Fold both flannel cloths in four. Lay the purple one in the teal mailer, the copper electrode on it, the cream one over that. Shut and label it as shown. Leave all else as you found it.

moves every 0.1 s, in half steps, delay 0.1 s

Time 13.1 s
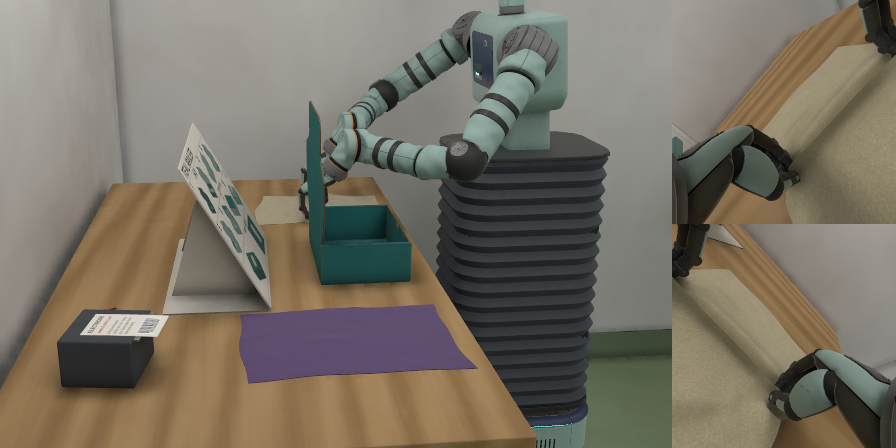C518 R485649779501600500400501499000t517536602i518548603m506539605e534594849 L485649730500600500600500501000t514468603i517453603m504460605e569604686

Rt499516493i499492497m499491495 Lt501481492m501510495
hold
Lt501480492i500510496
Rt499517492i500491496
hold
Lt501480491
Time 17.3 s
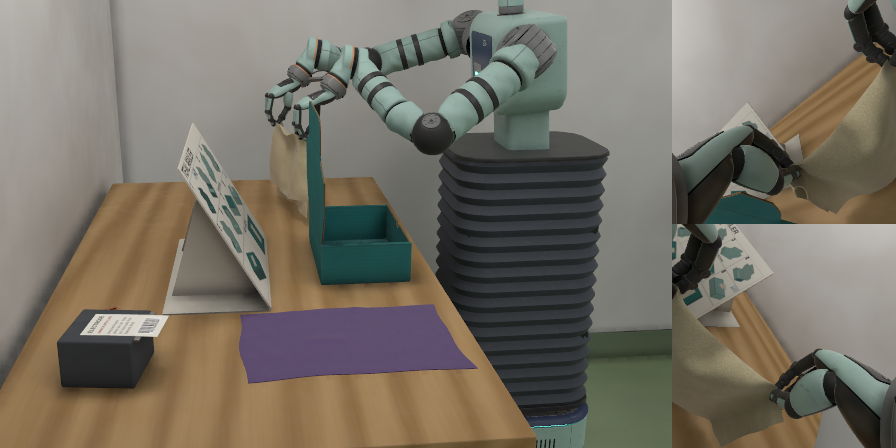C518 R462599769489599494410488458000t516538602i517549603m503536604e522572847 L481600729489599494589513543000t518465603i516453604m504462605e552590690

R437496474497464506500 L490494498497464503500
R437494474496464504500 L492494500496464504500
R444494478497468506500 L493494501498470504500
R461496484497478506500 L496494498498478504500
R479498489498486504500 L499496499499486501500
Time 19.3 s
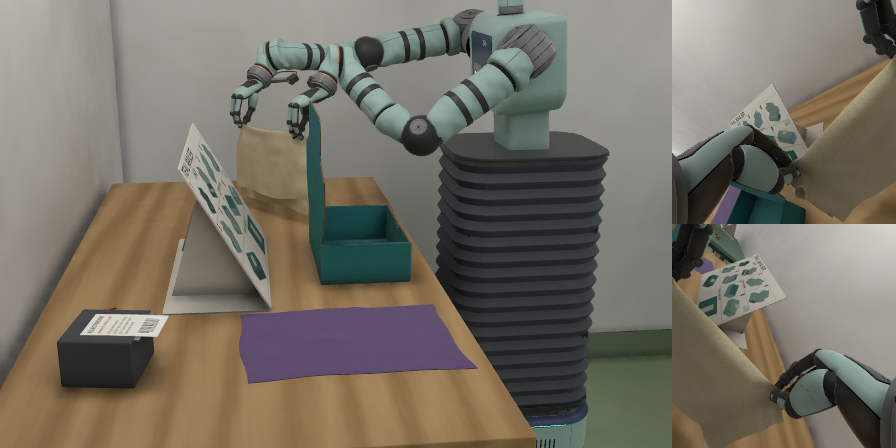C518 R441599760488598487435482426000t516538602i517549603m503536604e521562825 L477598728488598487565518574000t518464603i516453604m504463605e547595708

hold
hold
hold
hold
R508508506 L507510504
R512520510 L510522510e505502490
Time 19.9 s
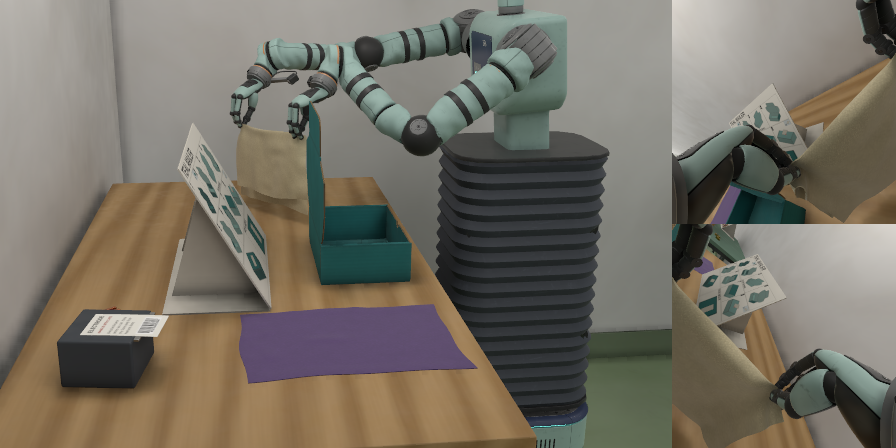C518 R441599760488598487435482427000t516538602i517549603m503536604e521562825 L477599728488598487565518574000t518464603i516453604m504463605e547595708

R516526515 L514528515e506504492
R519528515 L516530515
R515528513 L514530512
R511530509 L508528509
R508530506 L507532504501500499500
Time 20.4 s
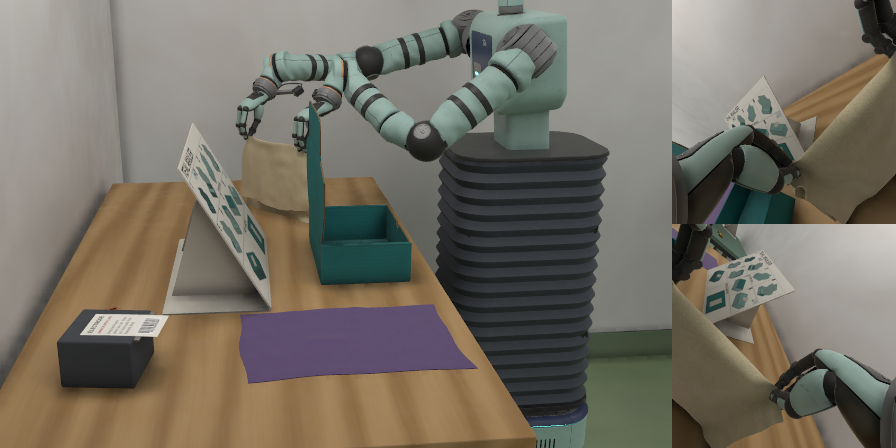C518 R444608764488598487434482427000t516538602i517549603m503536604e522569832 L480608732488598487565518573000t518464603i516453604m504463605e550597707

R508534506 L507534504
R518538516 L518536516499500501500
R530542529499500501500 L529540528e514518506
R535542538e514540558 L534544537499500501500
R537544539497500503500e515538557 L535546541497500503500
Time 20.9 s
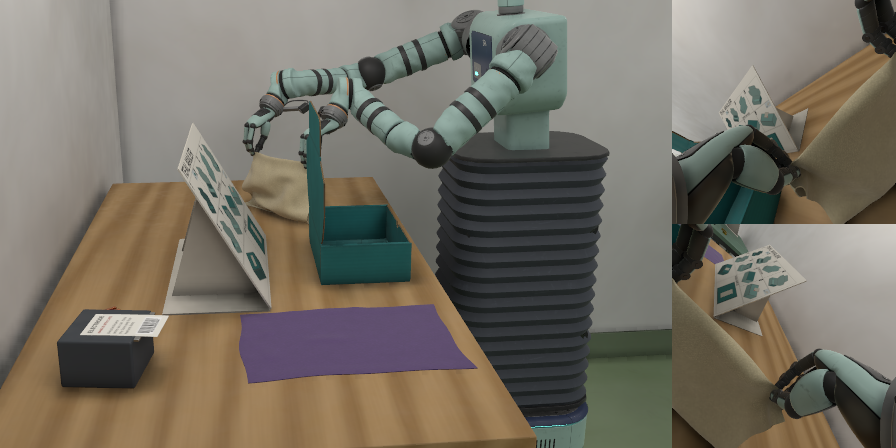C518 R449619768487598486434481427000t516538602i517549603m503536604e524577838 L484619736488598486565518573000t518464603i516453604m504463605e553601706

R537546539 L535546541
R535548538497500500500 L535546538
R535548538 L536546535e527528526
R534546537 L536546535
R533542532501500499500 L531542534
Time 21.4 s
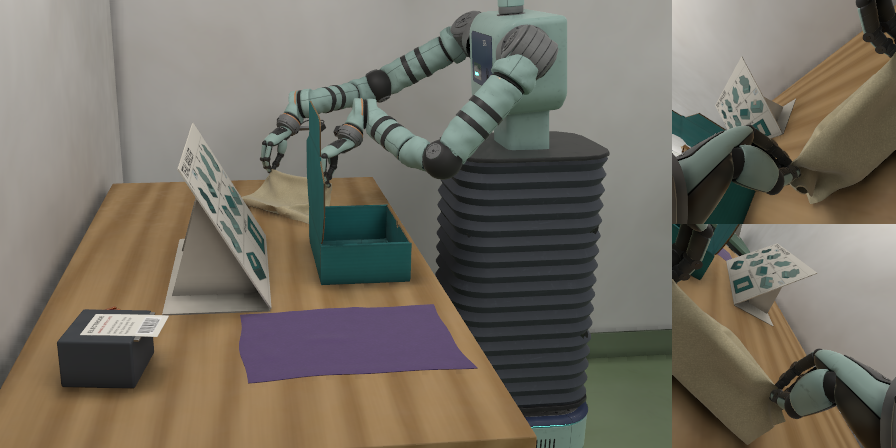C518 R457632778486598484435479427000t516538602i517549603m503536604e530588854 L493632746487598485565520573000t518464603i516453604m504463605e560609713

R529536531 L529538531
R526532528503498497500 L527532526503502497500
R526530525 L526528525
R522524521503500497500 L522524521503500497500
R518518516 L516518518
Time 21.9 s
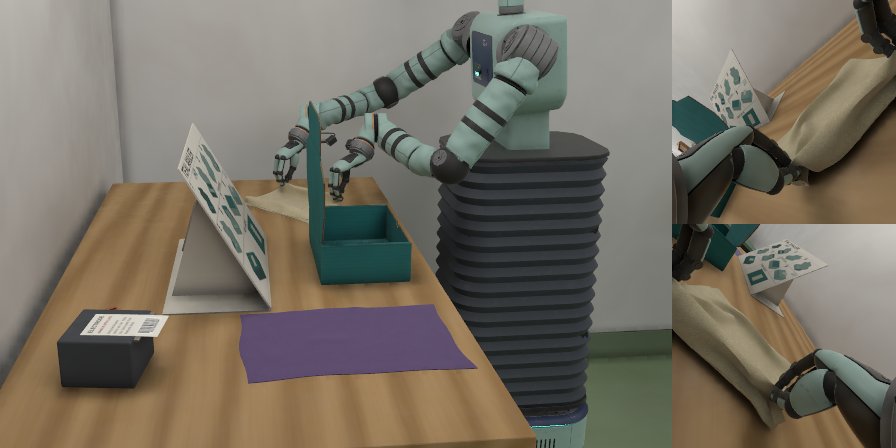C518 R465644787488598486435481427000t516538602i517549603m503536604e536594862 L501644755488598486566518573000t518464603i516453604m504463605e565614718

R511510509501500499500 L511510509
hold
hold
hold
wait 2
R500496497 L500498497
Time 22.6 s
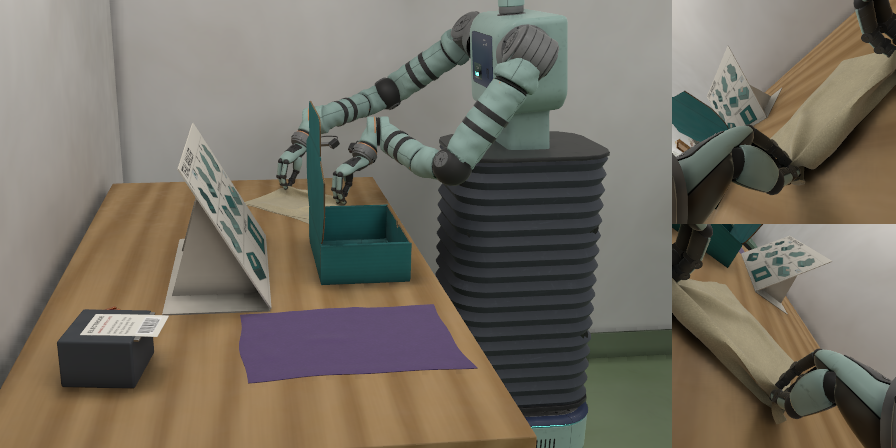C518 R467646789489599487434483427000t516538602i517549603m503536604e538595863 L503646757489598487566517573000t518464603i516453604m504463605e567615719

R499496496
hold
hold
hold
R504496502t499513493i500491497m501496497 L503496500t497485492i501510495m500505496
R506496503t498501499i500499500m500507500 L504496502t496497498i501501499m499494500
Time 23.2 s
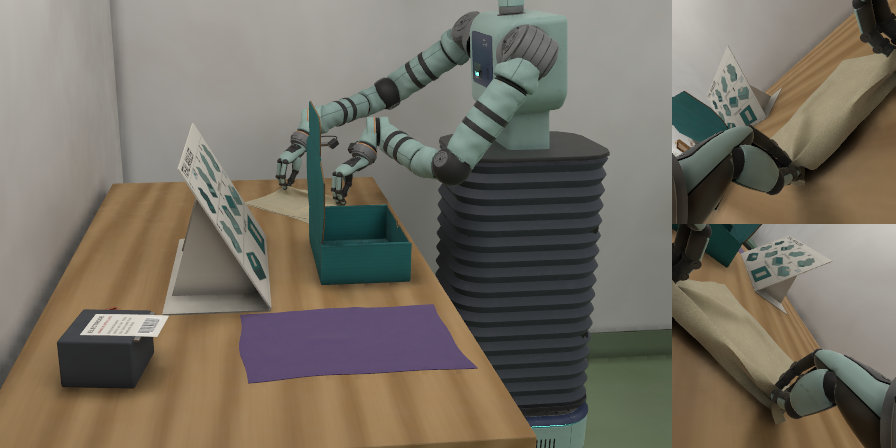C518 R466646788489599487434483426000t516538602i517549603m503536604e537595863 L502646757489598487566517573000t518464603i516453604m504463605e567615719

R510492507t497485502i500509501m499520501 L510492507t495513501i501490501m499483501
R515488513t496478502i500513501m500522501 L515488513t494520502i501485501m499477501
R519476518t496476502i500513501m499519500 L518476519t495521502i501485501m500480500
R518462516t498487501i500507501m499512500 L516462518t498512501i500492501
R515452510500506500500m499506500 L505454506500510500500i500498500
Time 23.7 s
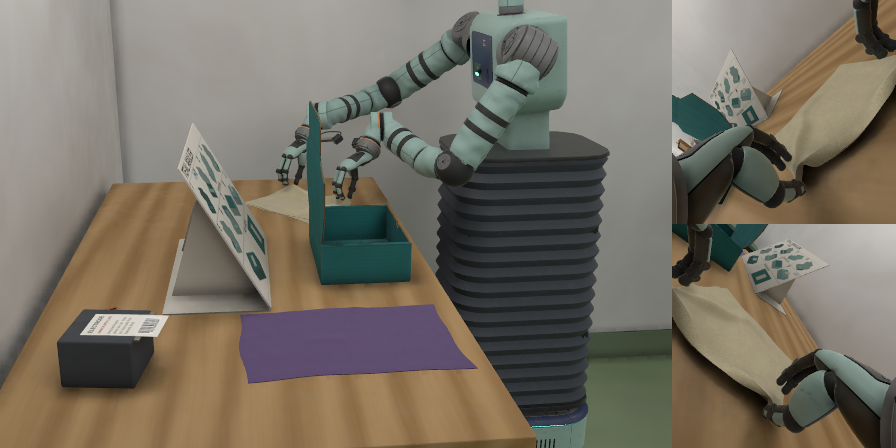C518 R470642792488598487434483427030t513518604i517562605m504559605e539595867 L505642760489599487566517573030t513482604i518438605m503440605e569616722

R515450505500514500500t500500501 L488450492500522500500m500499500
R521460499501526499500t500501500i500499500 L470458479500540500500
R526470498503534500500 L459470470500554500500
R527474497503538503500 L454474466499560499500t500499500
R527476497501540501500 L454474466499562499500
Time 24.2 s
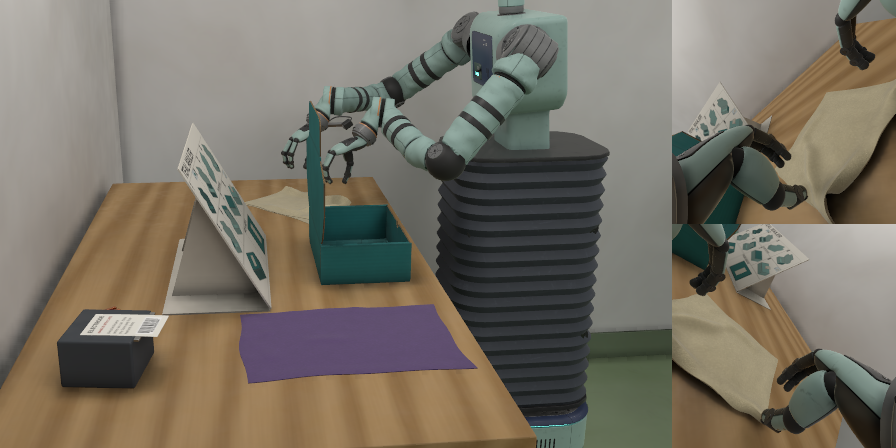C518 R475632793486599491420483443034t513516604i517563605m503563605e542595872 L498632756485598491587518546034t513485604i518438605m503437605e561609709

R527478494501540499500 L454476469500562497500
R527482488503540497500 L457480474500562494500
R526486475502542496500 L460484480500562494500e485420434
R525490463500542494500 L461488484500562492500
R526492457500542492500 L461490487499562490500
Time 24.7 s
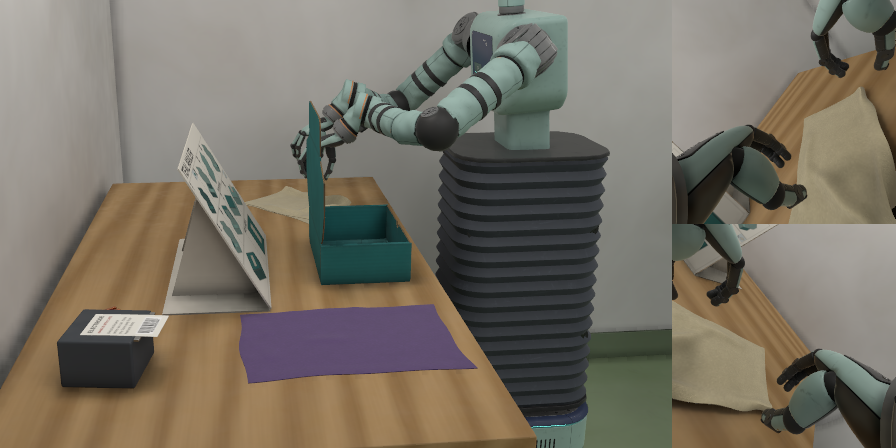C518 R481627791485599497405485474034t513516604i517562605m503563605e545604862 L487628750485599497599515495033t513484604i518438605m503437605e553587685

R526494457500542489500 L461492487499562490500
R527494456500542489500e509516404 L462492489499562490500
R527494456500542492500e505504411 L462490489499562490500
R526494457500542492500e512500410 L459488489499560490500
R525492460499540490500e520498407 L459488489500558492500
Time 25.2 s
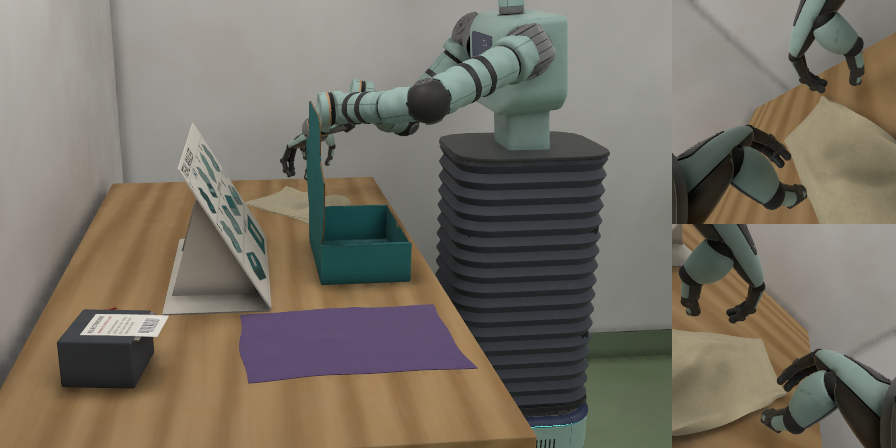C518 R488626778494600500402494519034t513516604i517562605m503563605e548610838 L475627747496600500576503435033t513484604i518438605m503437605e548571681

R522494468500532492500e514494427 L469490493500548494500
R516496477500522494500e504490455 L482494498499534496500
R510496488500512497500e498492477 L491496503500518497500
Re497496494
hold
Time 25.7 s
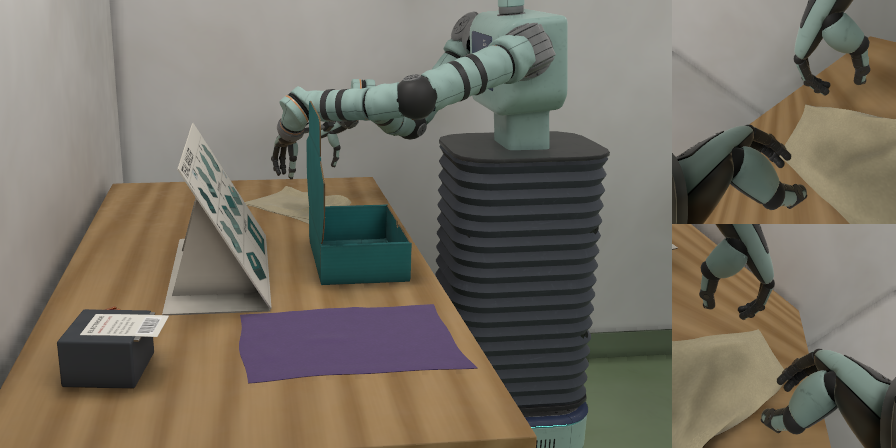C518 R492625771500600500409500541034t513516604i517562605m503563605e551609821 L469626745501600501551500414033t513484604i518438605m503437605e542570690

hold
hold
hold
R500498503 L503496503
R500498506
hold
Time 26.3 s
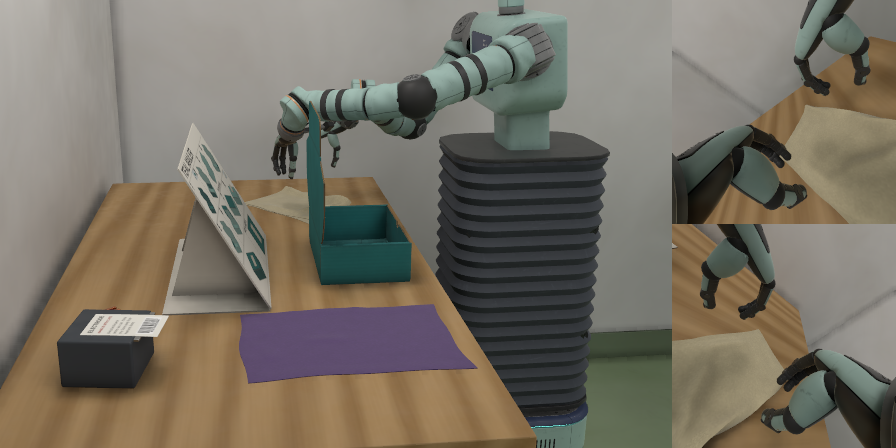C518 R492626771500600500409500540034t513516604i517562605m503563605e551609821 L469625746501600501551500414033t513484604i518438605m503437605e542570690

hold
hold
R493520504t500494500i500506500m500505500e479490522 L498520510t500506500i500494500m500494500
R484546507t500490500i500510500m500510500e468486538 L494546517t500510500i500490500m500490500
R476566512m500509500e470486539 L491568525
R471576513497498500500 L488580528499500501500
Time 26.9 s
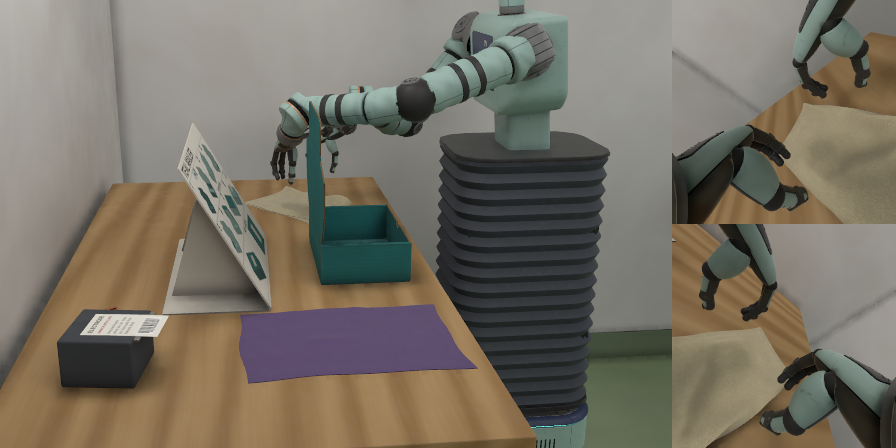C518 R491629772500600501409500540039t513514604i517565605m503565605e548607825 L468629747501600501551500414038t513486605i518435605m503435605e541573693

R477568511 L489568524497500503500
R487554507 L495552515
R496536504 L501534507
R501520501 L504518502499500501500
L504506502
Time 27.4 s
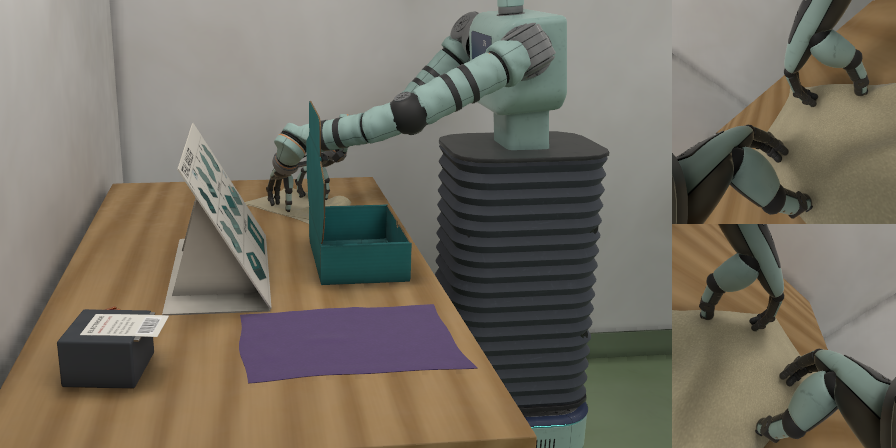C518 R485648774500600500408500540054t513506604i517572605m503573605e544606830 L465648752501600500551500414053t513493604i518428605m503428605e540582707

hold
hold
hold
R503502500t500504500i500497500m500497500 L504502499t501496500i500503500m500502500
R506502497t500506500i500495500m500495500 L507502496t500494500i500506500m500505500
R507502496 L509502495
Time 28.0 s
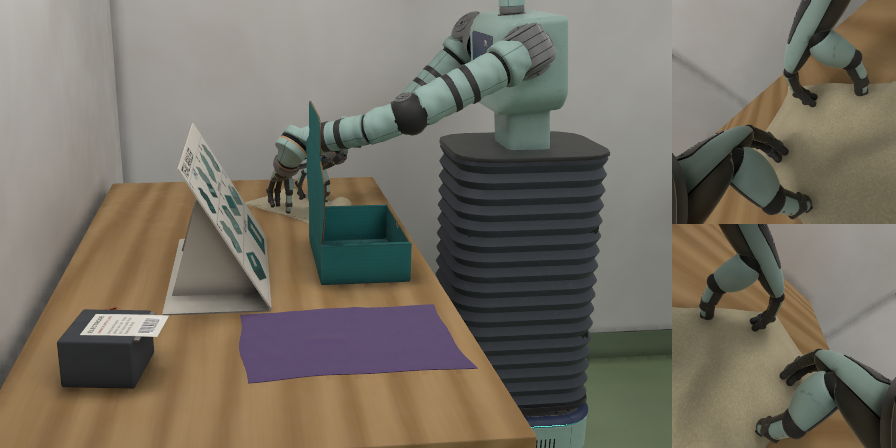C518 R485649774500600500408500540054t513506604i517572605m503573605e545606830 L465649752500600499551500414052t512494604i518428605m503428605e540583707

R507502496t500506500i500495500m500495500 L509502495t501495500i500506500
R507502496i500495500m500495500 L507502496t501495500i500505500m500504500
R507502496t501504500i500495500 L507502496i500505500m500504500
R507502496t501504500i500495500m500496500 L509502495t501496500i500505500m500504500
R507502496t501504500i500495500m500496500 L507502493t501496500i500505500m500504500
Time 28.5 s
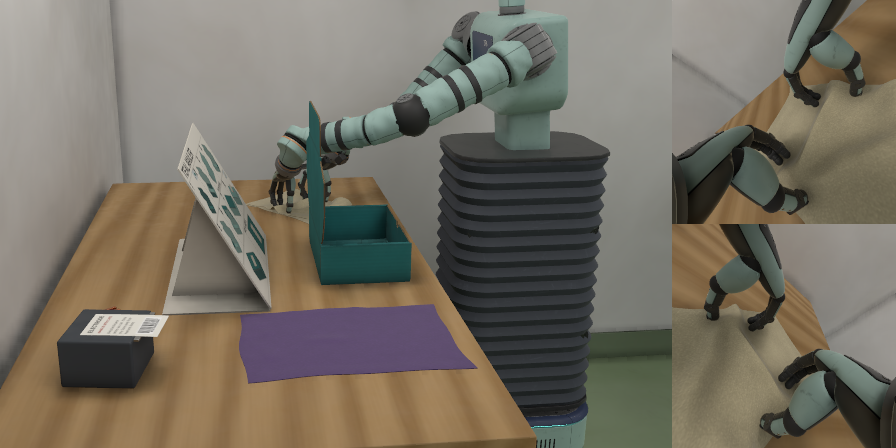C518 R486649773500600500408500540042t511513604i518567605m503567605e545606829 L467649751500600499551500414041t511488604i518435605m503433605e541583705

R507502496t501504500i500495500m500496500 L507502493t501496500i500505500m500504500
R507502496i500495500m500496500 L507502493t501496500m500504500
R507502496t501503500i500495500m500496500 L507502493i499505500m500504501
R507502496t501503501i500495500m500496501 L507502493t501497501i499505500m500504501
R509502495t501503501i500494500m500496501 L507502493t501497501i499506500m500504501
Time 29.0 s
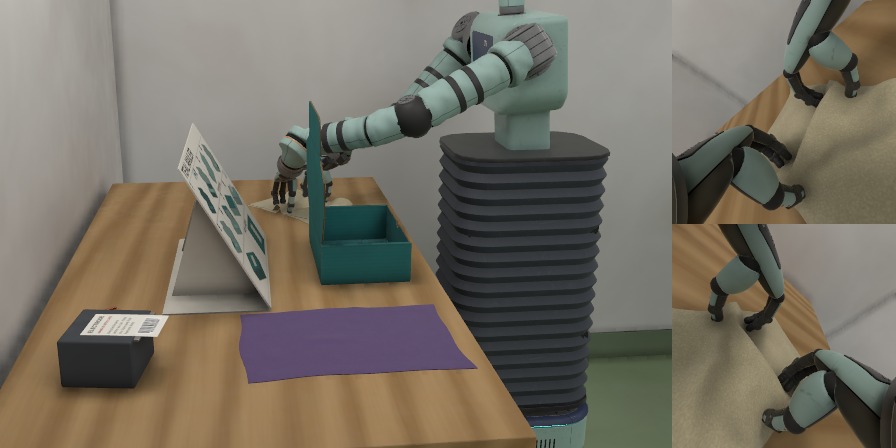C518 R487649772499600500408500540033t512517604i518564606m503562605e546607828 L468649750500600500551500414031t511482604i518438605m503439605e542583702

R509502495t501504500i499494500m500495500 L507502493t501497500i500506500m500505500
R507502496t501505500i499494500m500494500 L507504493t501495500i500506500m500506500
R507502496t501505500i499493500m500494500 L507504493t501495500i500506500m500506500
R509502497i500493500m500494500 L509502492i500506500m500506500
R509504497t500504500i500492499m500494500 L509504492t501496500i500507500m500506500
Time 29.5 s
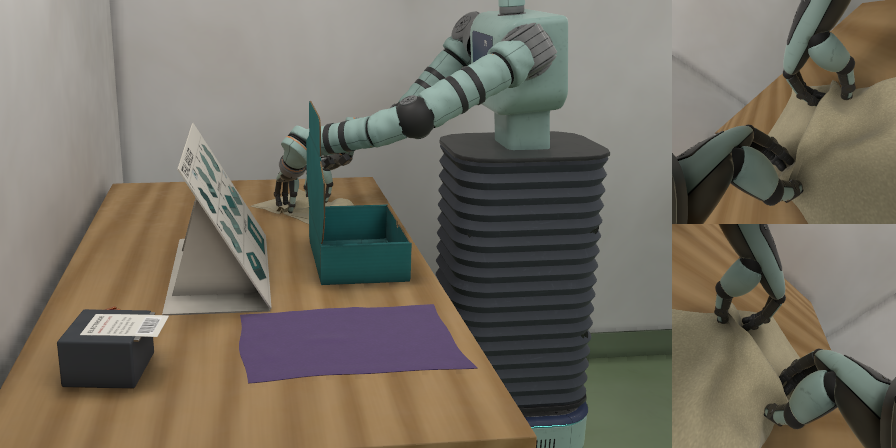C518 R488649770499600500408500539022t513523605i518559606m503556606e546607827 L469649749500600500550500414018t512477604i518446606m504444606e543583700

R509504497t500505500i500491499m500494500 L507504493t501496500i500507499m500506499
R509504497500500497500t500505500i499491499m500494499 L506504492t501496500i500508499m500506499
Rt500505499i499493499m500494499 Lt501495500i500508499m500506499
Rt500506499i499495499m500494499 Lt501495500
Ri499498499m500494499 Lt500495500i499502499m500505500
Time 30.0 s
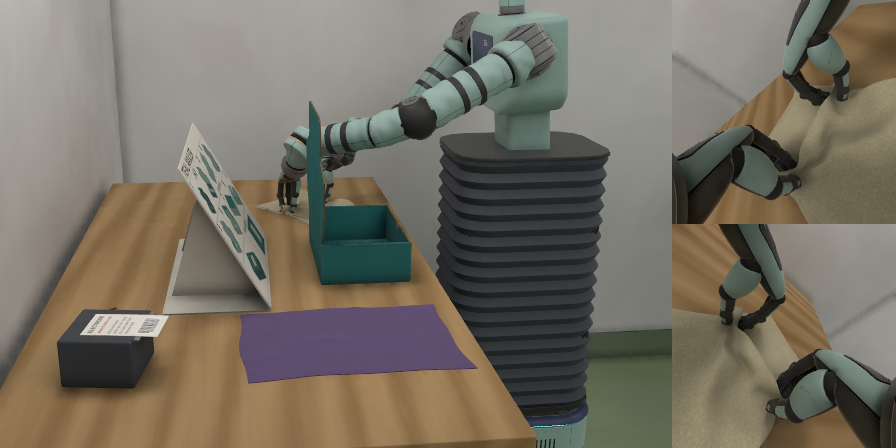C518 R489649769500600500408500539010t513528605i518552606m504549606e547607827 L470649748500600500551500414006t512471605i518453606m504451605e543583698

R503502503t500505500m500494500 L503502497t500494500m500505500
R503494503t500505500m500494500 L503494497t500499499m500505500
R503484503t500506500m500499500e496496501 L501484499m500506500
R503474500t500507500m500500499e494494500 L500474500t500500499m500506499
R503468500t499507499e497494497 L503468500m500506499
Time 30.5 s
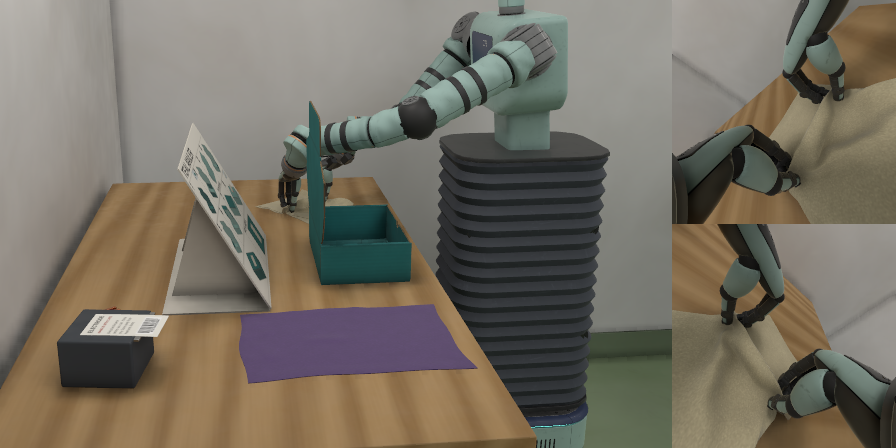C518 R490648770501600500408501539003t513532605i517550605m503545607e547607827 L470647748500600499551499414002t513470605i518454606m504456606e544583697

R504478502t499507499m500497499e497496497 L504476502t501489497i500507498m500503498
R504490502t500512495i500493498m500493497 Lt502480493i499512495m500505496
Rt502521491i500486495m501488495 Lt503473488i499516492m500508494
Rt503528487i499482493m501486494
hold
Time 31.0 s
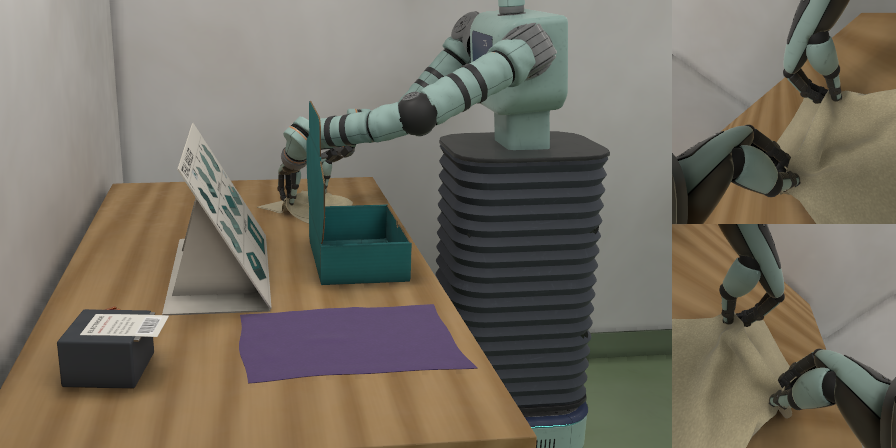C518 R490644769501600500408501539000t513535605i518549605m503546607e547607827 L470643748500600499551499414000t512469605i517456605m503457606e543580695

hold
hold
hold
R503478503501500501500 L503478500501500501500
R501454501503500503500 L503454500503500503500
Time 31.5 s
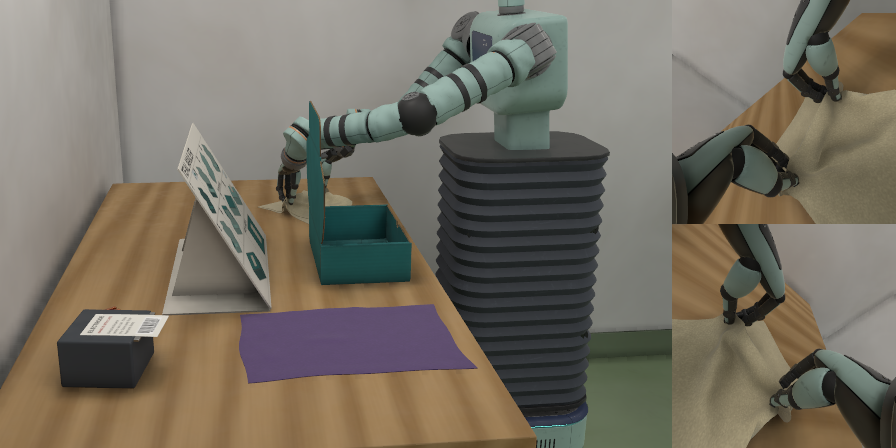C518 R490643769500600500408500539000t512536605i516549605m501545607e546607827 L471643748500600500551500414000t512468604i516455605m501458605e543580695

R503430500505500506500 L501430499504500504500
R503414500507500507500e496490479 L503412497505500506500
R501412499507498507500e484480482 L504408496507498507500
R500418497507496507500e472472491 L504416493507494507500
R493444490505486509500e460464507 L506442480505484506500
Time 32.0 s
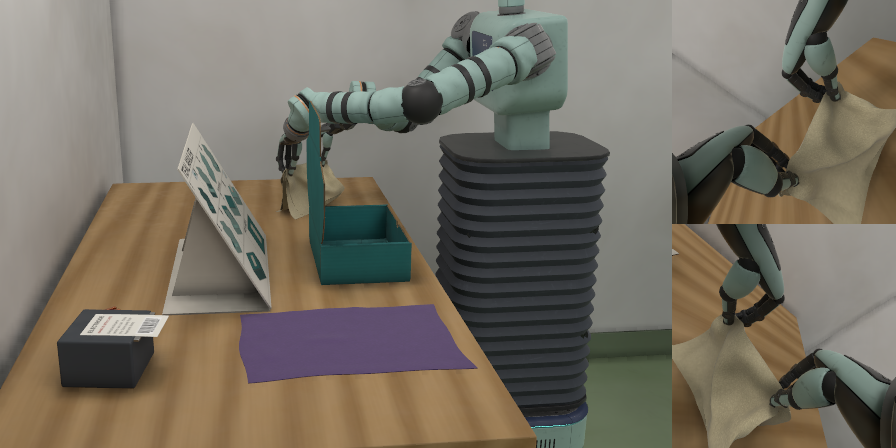C518 R489622769495600504408493538000t512536605i516549605m501545607e546605822 L471623747494600504552507415000t512468604i516455605m501458605e544572687

R486470483504476507500e458462520 L508468471504474507500e521474458
R484486480505470506500e460462524 L510484464504470507500i501516493
R484494477503466506500e462462524 L511492459504468504500
R487498477503468506500e469466523 L514498459504468504500
R494504479503472506500 L518504464504472507500
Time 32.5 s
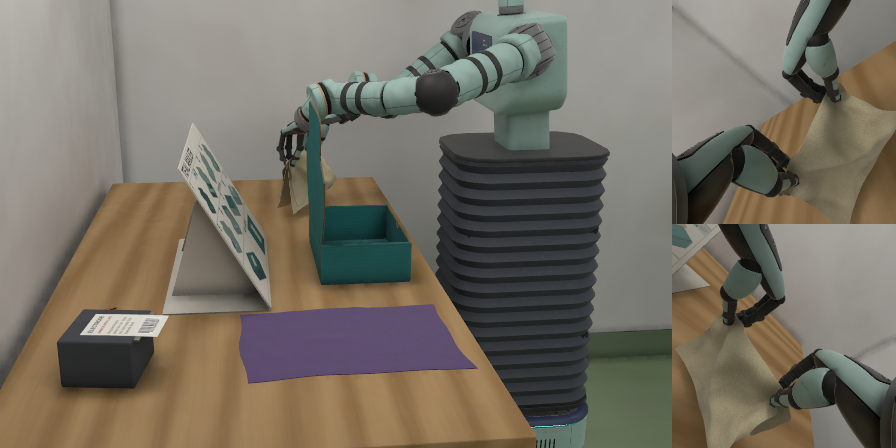C518 R485617763486599507402485513000t512536605i516549605m501545607e536595827 L472617737487599506572514432000t512468604i516456605m501458605e551566675

R511520482501480507500 L529520473503482509500
R530538485501490507500 L539536480503492509500
R542548486503496509500 L544544483503498509500i500516492
R547548486503498509500 L549548485503500509500
R553548486503500509500 L550548486503500509500
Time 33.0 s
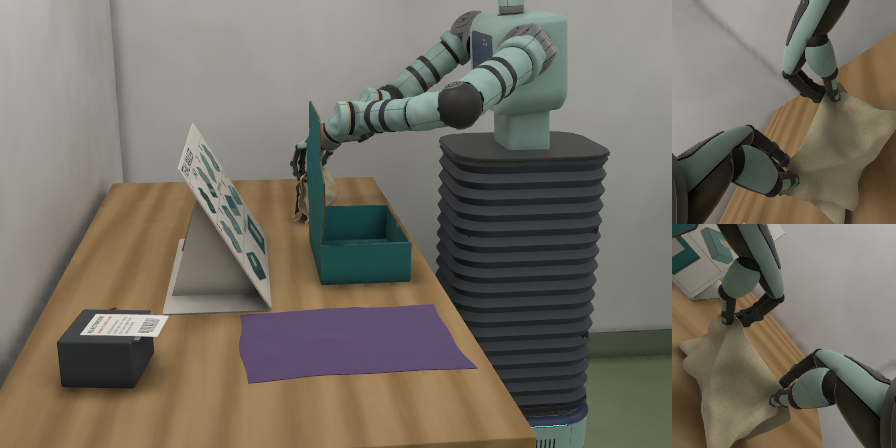C518 R489624758479597507402479501000t512536605i516549605m501545607e536596828 L480624731479598507578521441000t512469604i517456605m501458605e561571667

R553546486502500511500e524524488 L551546485504500510500
R553546486502500511500e523522487 L551544485502500511500
R553546486504500510500e527524483 L551544485502500511500
R547540486504500510500 L549540488504500510500
R544534489504500510500 L544536489504500510500
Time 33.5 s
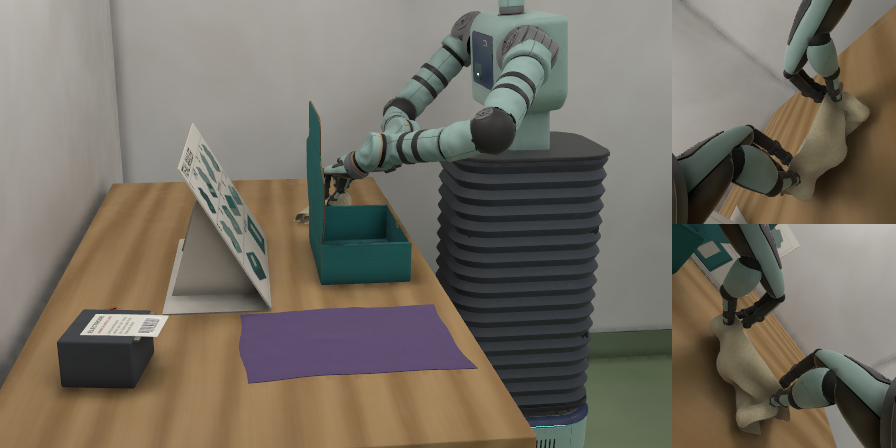C518 R504639753468594511405468500000t512536605i516549605m501544607e544604824 L495639726469594511575532442000t514469604i520456605m501458605e578583662

R543530490503500509500 L541532489502500511500
R539526489503500509500e518506481 L539528489504500510500
R531520493501500507500e506498483 L531520493501500507500
R521514496501500504500e503498489 L521514494500500506500
R510508499501500501500 L511508498
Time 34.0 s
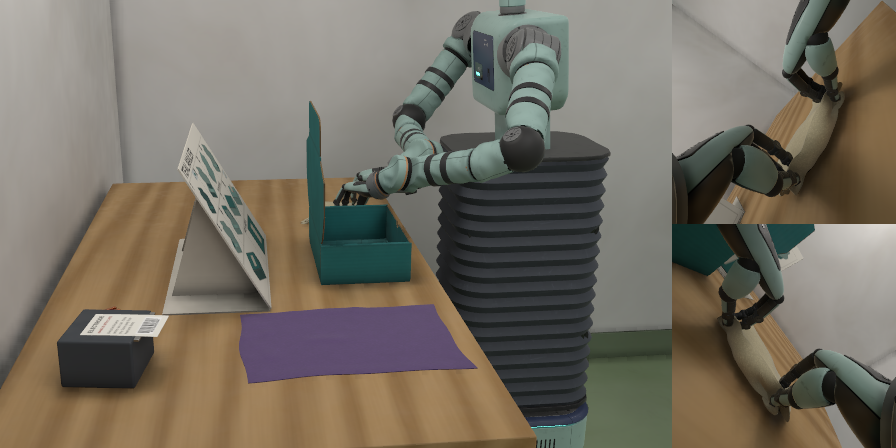C518 R513646750460591513408460499000t513536605i516549605m501544607e550607819 L504646723461591513572539443000t514469604i520456605m501458605e592592661

hold
hold
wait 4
Rt503525489i501485494m503490495 Lt502477490i497513494m503507496
Rt501509496i502496498m502499497 Lt500491496i498502498m502498499
Rt500489499i502508500m502512499e492492500 L500496503t499508499i498488500m501486500
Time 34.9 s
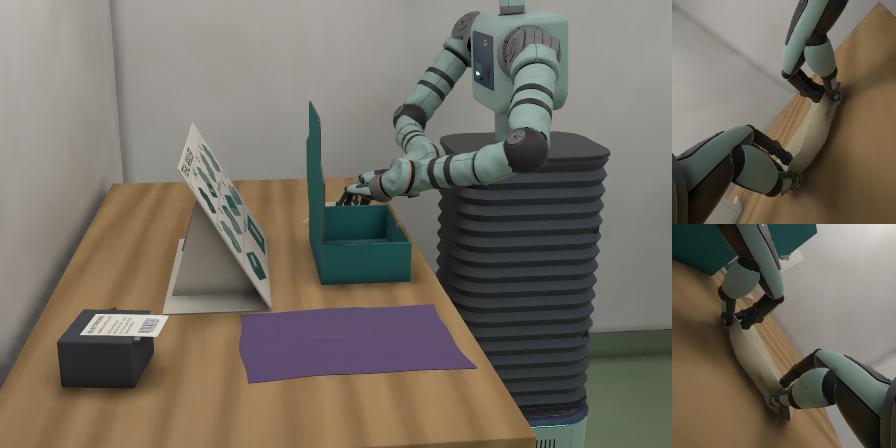C518 R514647749460590514409459499000t513536605i516549605m501544607e550607818 L505647722460591513572540443000t514469604i520456605m502458605e594593661

Rt500485499i501514500m502514499 Lt499515500i498483500m500484500
R500496503t499478499i501514500m502515499 Lt499519501i499481500m500485500
Rt499484499i500511500m502512499 Lt499512501i499489500m500489500
Rt500492500i500503500m501506500 Li499496500m500495500
Rt500495500m500502500 Lt500507500
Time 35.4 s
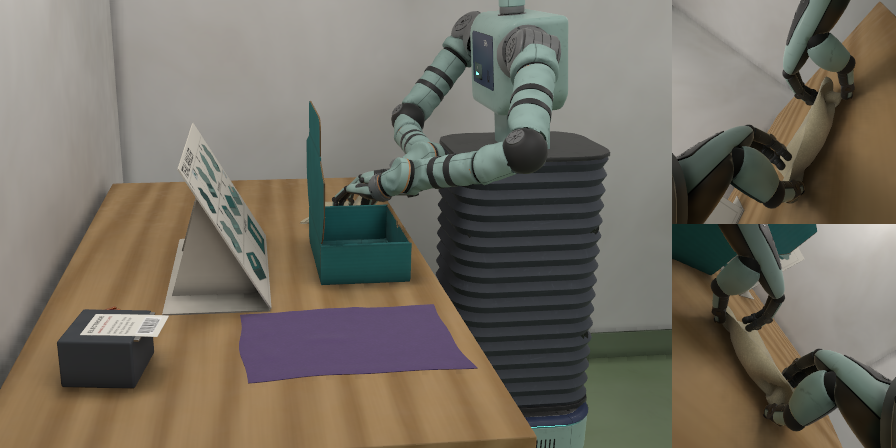C518 R514647750460591514408460499030t513520604i518563605m504561605e549606818 L505647723460591513572540443028t513480604i518437605m503440605e594593661

Rt500495500i500498500 Li500501500
Rt500495501 Lt500507501
Lt500507501
Rt500495501 L503498500
R504496502e492492497 L504496499t501508501
R510492499t500494501e492490494 L509494497
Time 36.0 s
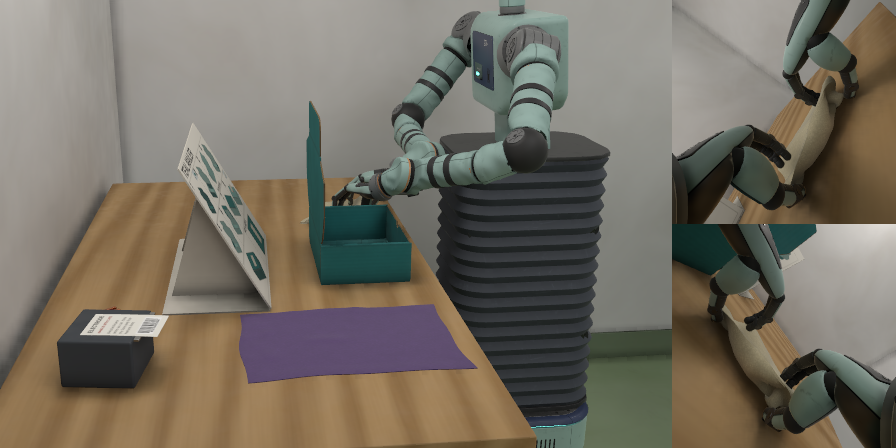C518 R514647750460591514408460499033t512518604i518563605m504563605e549606818 L505647723460591513572540443032t512482604i518437605m503437605e594593661

R514488498e496492493 L514488498
R521480494t501498500e500496492 L523482495
R521468496t500502500e507506496 L523470498t500499500
R513454505t500503499e508510506 L514454503501498499500t500496500
R499448523499498496500t500503500 L502446514502492496500t499495500
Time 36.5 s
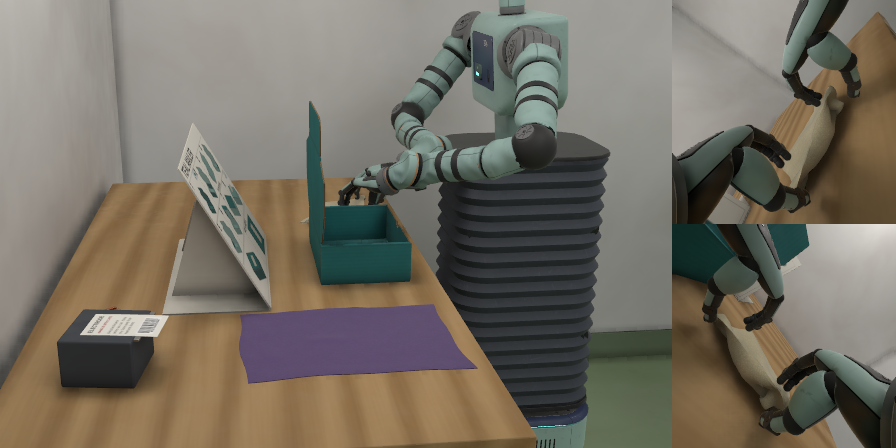C518 R518642748460591513408460499037t513513605i518563605m504563605e548605817 L510642721460591513572540443038t513489605i518437605m503437605e598590659

R481452550497498491500 L493452531500484492500
R469458573496498487500 L486458546500478486500
R465464585496496484500e466490587 L483462555501474483500
R463466589496496484500e464480594 L485464558501472483500
R461466591496496484500e470474594 L485466555501470483500
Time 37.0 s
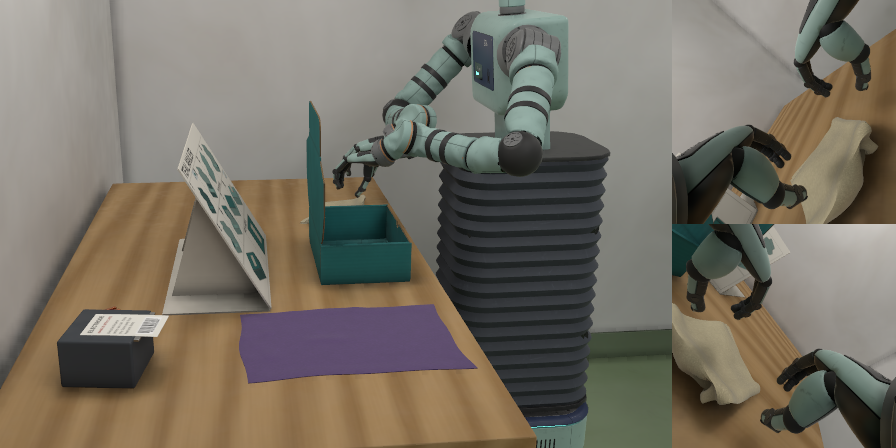C518 R512630765470595509405470496034t513516605i518563605m504563605e543606834 L507630731470595508586531459034t512484605i518437605m503437605e592595663

R463466592498496483500e475468597 L485466555499470482500
R464466591496496481500e480462596 L485466555499470482500
R463466589496496481500e485456596 L485466555499470482500
R463466589496496484500e492450595 L483466555498470483500
R463466589496496484500 L483466555498470483500
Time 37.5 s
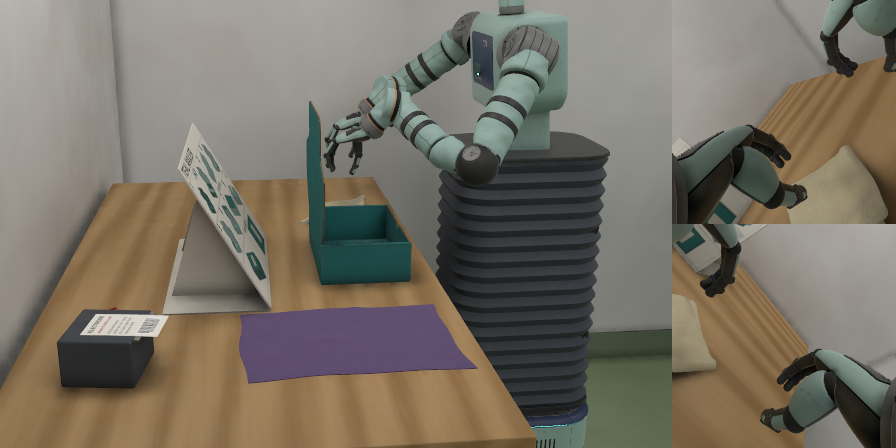C518 R502622790486599504401487493034t513516605i518563605m504563605e537596861 L502622746486599502598515486034t512484605i518437605m503437605e574605682

R464466588496496481500 L485464555499470482500
R469468578496496484500 L487468548499474484500
R475476559498496489500 L492476535499480490500
R485484536499498493500 L495484521499488493500
R497490514
